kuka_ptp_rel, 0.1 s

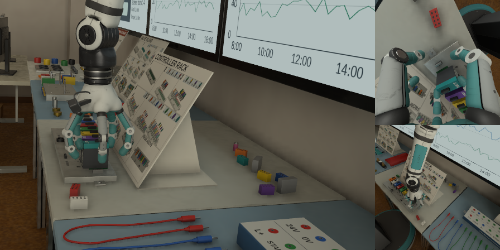R joints 49 75 120 -9 -16 -132, 262 -217 852, 5 1 -100, -1 100 1, 94, tips 0 -54 146, 51 -16 146, 34 44 147, -34 44 147, -50 -16 146. Torso joints 983. Base. Camera 124 -1185 1160, 32 92 -24, 95 -31 9

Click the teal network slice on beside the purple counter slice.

PTP_REL {A1 0.07, A2 0.00, A3 0.08, A4 0.10, A5 -0.07, A6 -0.17}
GRIP(79.2)
SET_middle({middle_x -1.0, middle_y 0.1, middle_z 0.4})
